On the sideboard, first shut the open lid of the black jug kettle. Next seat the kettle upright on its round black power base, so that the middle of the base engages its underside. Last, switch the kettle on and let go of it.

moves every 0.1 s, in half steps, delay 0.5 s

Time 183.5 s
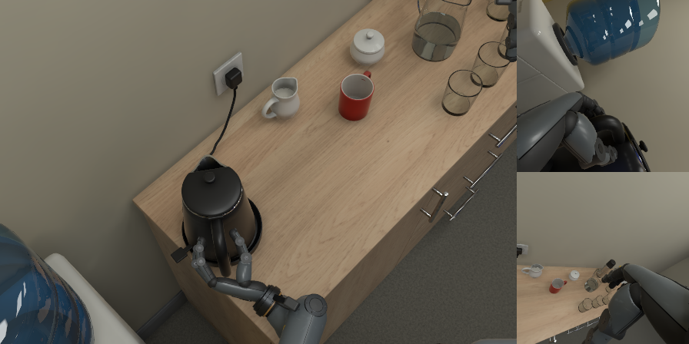C561 R586674403500600500502500600096t517487622i529606623m506607625r482607621e661656338 L473772359479474594598497521047t516485624i526422625m506422625r485422621e488747244

L487508432484498505500
L465514443478498509500
L441516475473498515500
L425520516470500520500
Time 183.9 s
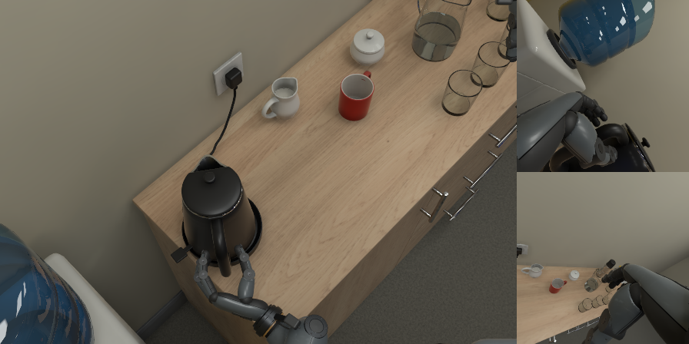C561 R587674403500600500502500600096t517487622i529606624m506607625r482607621e661656338 L475772349483485597598499518047t516485624i526422625m506421625r485422621e486737235

L419524547469504521500e463484539
L422526566467506520500e458492556
L426530574468506519500e461498561
L434538573468506516500
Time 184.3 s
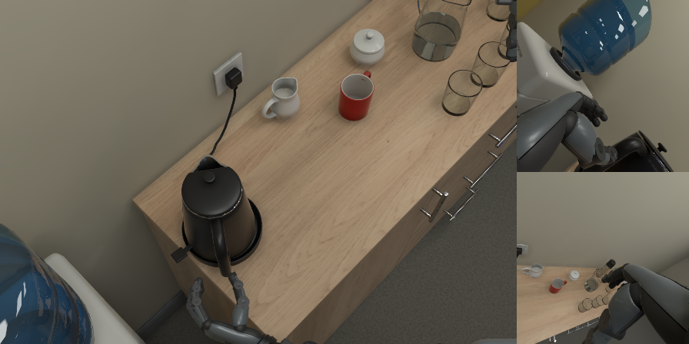C561 R587674403500600500502500600096t517487622i529606624m506607625r482607621e661656338 L468775338482499598598508518047t516485624i526422625m506421625r485422621e484726229

L441546571466506515500
L456548557467504510500
L473542539474502508500
L486528522484502505500
